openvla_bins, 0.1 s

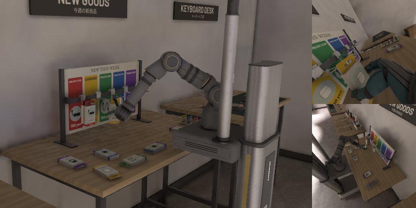R -205 44 1861, -70 10 71, 71 -2 71, 52, tips 13 7 105, 17 72 105, 4 72 106. Base. Camera 622, 3 -97 -22

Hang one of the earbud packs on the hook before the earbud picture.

124 127 131 134 123 127 118 128 128 128 128 128 128 128 128 128 128 128 128
